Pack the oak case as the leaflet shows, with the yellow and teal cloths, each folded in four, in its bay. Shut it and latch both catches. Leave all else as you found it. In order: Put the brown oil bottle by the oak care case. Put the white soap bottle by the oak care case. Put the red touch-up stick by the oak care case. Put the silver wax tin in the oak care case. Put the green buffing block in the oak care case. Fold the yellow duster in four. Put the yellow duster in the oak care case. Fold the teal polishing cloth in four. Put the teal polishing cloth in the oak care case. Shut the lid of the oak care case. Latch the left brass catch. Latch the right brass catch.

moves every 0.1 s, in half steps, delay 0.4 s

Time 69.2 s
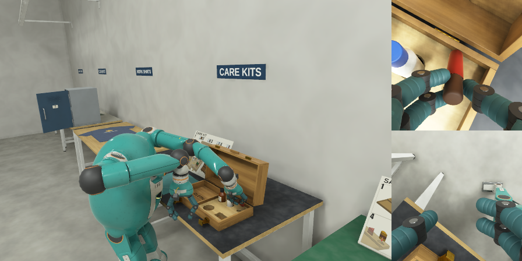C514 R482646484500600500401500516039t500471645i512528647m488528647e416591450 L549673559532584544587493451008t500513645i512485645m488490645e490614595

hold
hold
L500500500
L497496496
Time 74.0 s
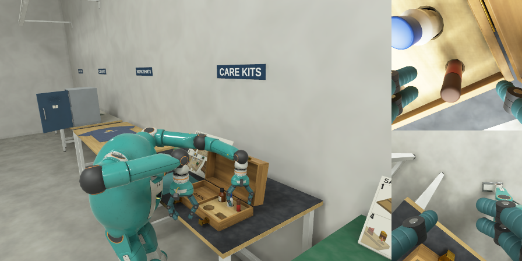C514 R482646484500600500401500516039t500471645i512528647m488528647e416591450 L550675560496600492600504503083t500551646i512451647m488450647e504615622

L500430502
L482428501504506499500
L447440495510514501500
L414460504516520498500
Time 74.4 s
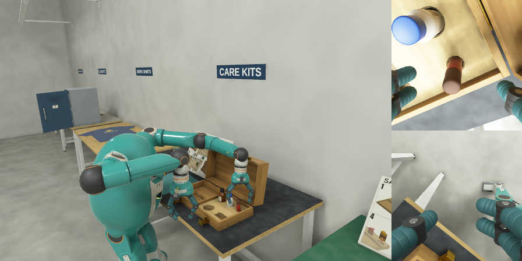C514 R482646484500600500401500516039t500471645i512528647m488528647e416591450 L550671560496600492600504503084t500551646i512451647m488450647e504613622

L396476521520526497500
L400484548520530497500
L418484578518530496500
L440480601515526494500
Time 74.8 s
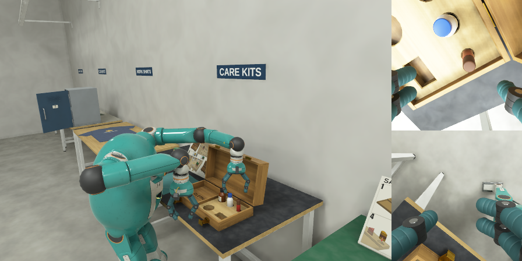C514 R482646484500600500401500516039t500471645i512528647m488528647e416591450 L542657560496600497600504496084t500551646i512451647m488450647e504605624

L459478613513524494500
L468478618513522494500
L470478617513522494500e480464600
L464480614512524496500e471458597
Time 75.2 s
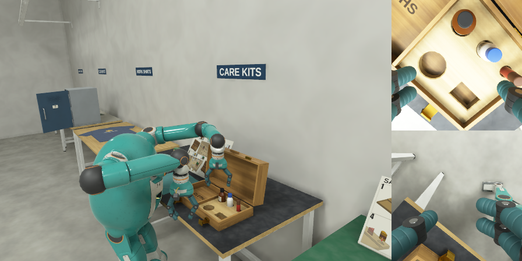C514 R482646484500600500401500516039t500471645i512528647m488528647e416591450 L524654570501599510598501478084t500551646i512451647m488450647e506599637

L455480607512526496500
L454484591512524496500
L461488564512518496500
L473494536508512499500
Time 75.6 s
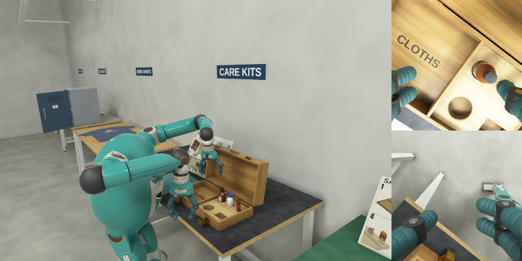C514 R482646484500600500401500516039t500471645i512528647m488528647e416591450 L516648598511598519591498459084t500551646i512451647m488450647e504593659

L488498514
hold
L500500500
hold
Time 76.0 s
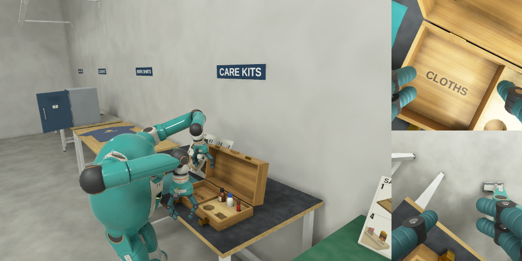C514 R482646484500600500401500516039t500471645i512528647m488528647e416591450 L507645615517595524584499445084t500551646i512451647m488450647e498587675

B498502500
B493508500
B486515500
B480523501
B475528501
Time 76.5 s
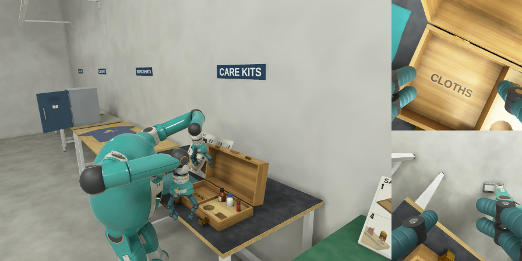C514 R482646484500600500401500516039t500471645i512528647m488528647e416591450 L506645616517595525583500444084t500551646i512451647m488450647e497587677

B473531500
B473531500
B475528501
B479524501
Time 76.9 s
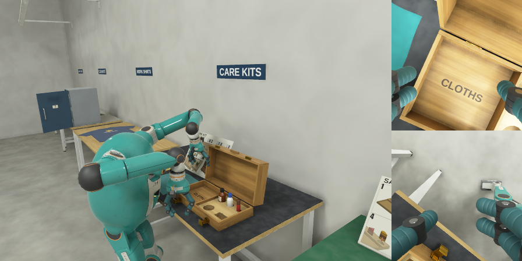C514 R477646492500600501401500516039t500471645i512528647m488528647e412591457 L500645625517595525583500445084t500551646i512451647m488450647e493587683

B485517500
B492509500
hold
hold
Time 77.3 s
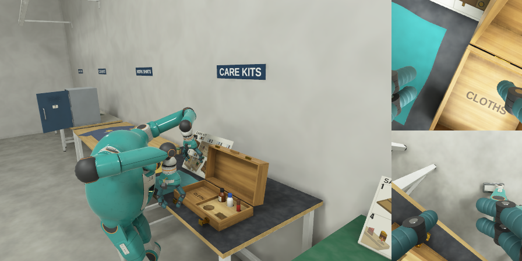C514 R468646508500600500401500516039t500471645i512528647m488528647e403591472 L491645640517595525583500445084t500551646i512451647m488450647e483587698

hold
hold
hold
hold
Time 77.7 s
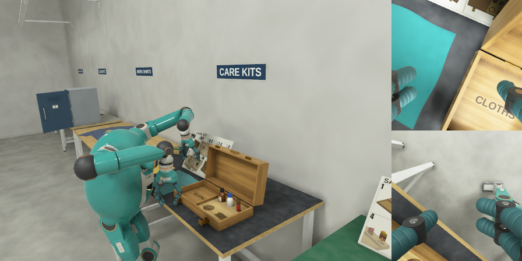C514 R465646512500600500401500516039t500471645i512528647m488528647e399591477 L489645644517595525583500445084t500551646i512451647m488450647e480587704

hold
hold
hold
hold
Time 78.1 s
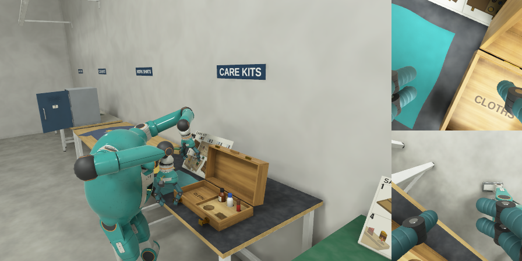C514 R465646511500600500401500516039t500471645i512528647m488528647e400591477 L489645644517595525583500445084t500551646i512451647m488450647e480587704

L497494523
L495488549500500502500
L493482580499500504500
L490476602499502504500
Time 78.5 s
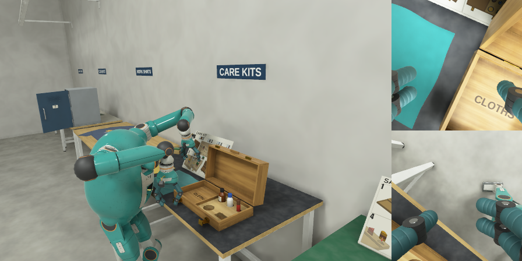C514 R466646511500600500401500516039t500471645i512528647m488528647e400591477 L489645644517595525583500445084t500551646i512451647m488450647e480587704

L486472617499502504500
L482472620501500506500
L482474618501500506500
L480474616501500506500
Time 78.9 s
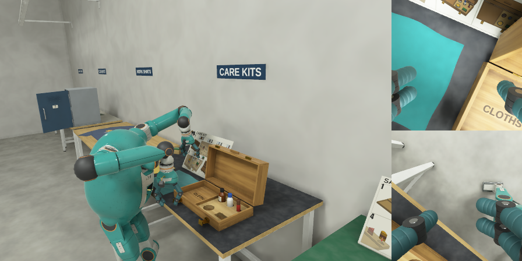C514 R466646511500600500401500516039t500471645i512528647m488528647e400591477 L488642656515596524583501445084t500551646i512451647m488450647e474586714

L478474618501500504500
L476476618501500504500
L476476618501502504500
L474478619501502504500
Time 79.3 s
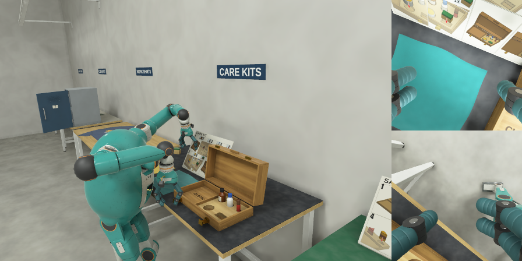C514 R466646511500600500401500516039t500471645i512528647m488528647e399591477 L484636682512597523583503444084t500551646i512451647m488450647e452585736

L474480619501500504500e395504512
L472482617501500504500e408510505
L470486617501500504500e415508500
L468490619503500504500e426506494
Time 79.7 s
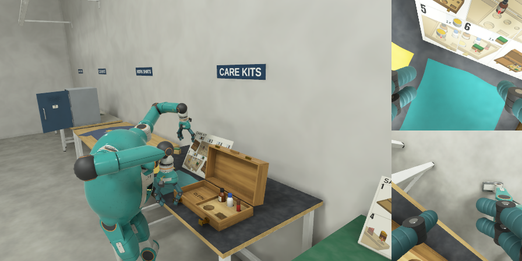C514 R466646511500600500401500516039t500471645i512528647m488528647e399591477 L480632705509597522582505443084t500551646i512451647m488450647e425584747

L470492619e436506493
L474504619502500502500e450506491
L480512618e463504493
L488524617502500500500e477504495
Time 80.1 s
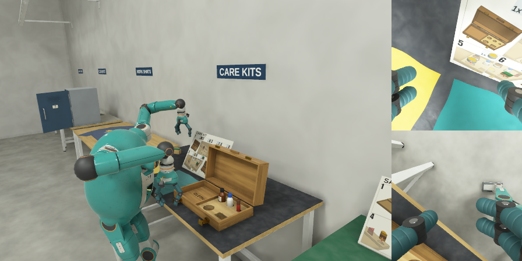C514 R466646511500600500401500516039t500471645i512528647m488528647e400591477 L473628734506598521582507443084t500551646i512451647m488450647e403585748

L499538613504500497500e494502501
L516554605503500495500e515502504
L535564594503500494500e534504510
L552574582503500494500e554506513
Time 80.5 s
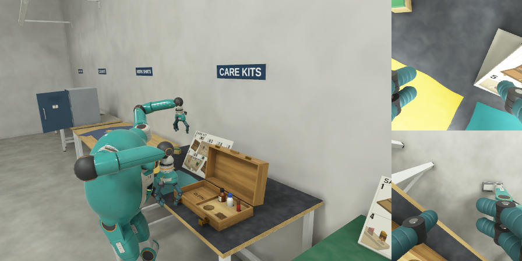C514 R466646511500600500401500516039t500471645i512528647m488528647e400591477 L467629760506597522582508443084t500551646i512451647m488450647e392586747

L566578570503500494500
L575582558501500492500
L582582551501500492500
L585580547501498492500
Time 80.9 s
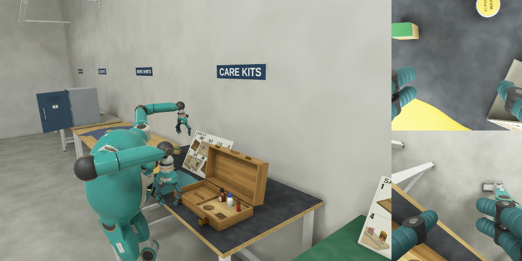C514 R465646511500600500401500516039t500471645i512528647m488528647e400591477 L472642782508597523583506444084t500551646i512451647m488450647e394587748

L586576541501500494500
L581572533501500494500
L566556523
L544536514501500496500
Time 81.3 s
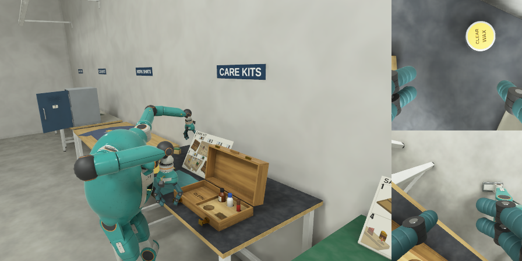C514 R466646511500600500401500516039t500471645i512528647m488528647e400591477 L488658796512596524583503445084t500551646i512451647m488450647e411588750

L525518505
hold
hold
hold
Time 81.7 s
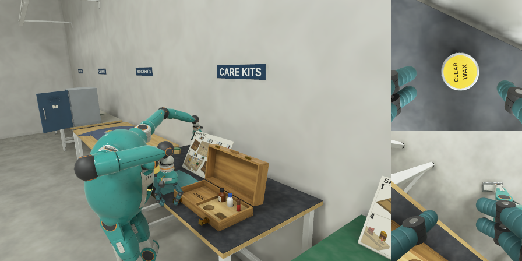C514 R466646511500600500401500516039t500471645i512528647m488528647e400591477 L503671803515596524583501445084t500551646i512451647m488450647e434593747

hold
hold
hold
hold
hold
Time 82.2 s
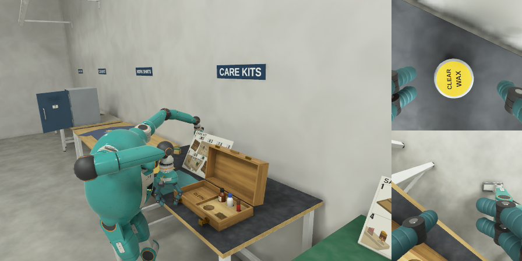C514 R466646511500600500401500516039t500471645i512528647m488528647e400591477 L505672803517595525583500445084t500551646i512451647m488450647e438594746

L498520502
L495538505
L494550503
L496550503
L498544500
L498534500
L498518500
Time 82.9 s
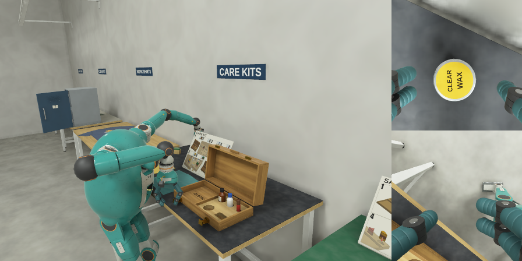C514 R466646511500600500401500516039t500471645i512528647m488528647e400591477 L504676804517595525583500445084t500551646i512451647m488450647e439596746

hold
hold
hold
Lt500494500i500504500m500505500
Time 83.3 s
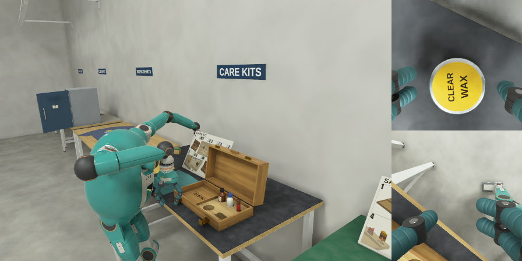C514 R466646511500600500401500516039t500471645i512528647m488528647e400591477 L504686804517595525583500445084t500551646i512451647m488450647e441600746

hold
Li500504500
Li500505500m500505500
Lm500505500
Lt500504500i500505500m500505500
Li500505500m500505500
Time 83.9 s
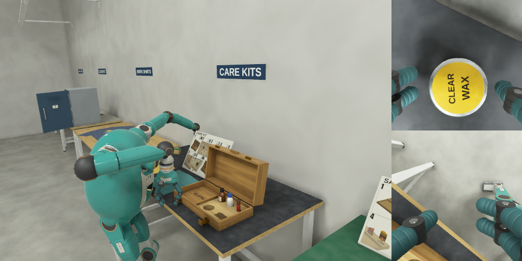C514 R466646511500600500401500516039t500471645i512528647m488528647e400591477 L504686804517595525583500445080t500549646i512452647m488452647e442600746

Li500505500m500505500
Li500505500m500505500
Li500505500m500505500
Li500505500m500505500
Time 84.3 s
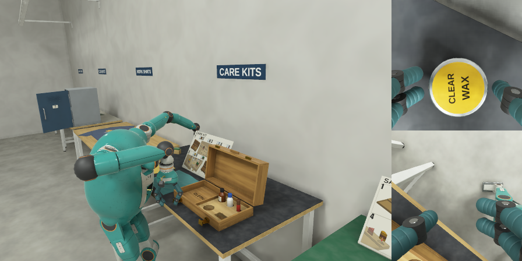C514 R466646511500600500401500516039t500471645i512528647m488528647e400591477 L504686804517595525583500445072t500547646i512458647m488458647e442600746

Li500505500m500505500
Li500505500m500505500
Li500506500m500505500
Li500506500m500505500
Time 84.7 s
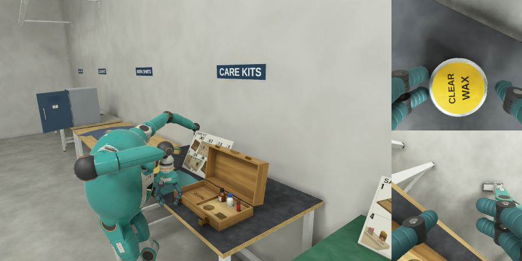C514 R466646511500600500401500516039t500471645i512528647m488528647e400591477 L504686804517595525583500445068t500549646i512464647m488464647e441600746

Li500506500m500505500
Li500506500m500506500
Li500506500m500505500
Li500506500m500505500
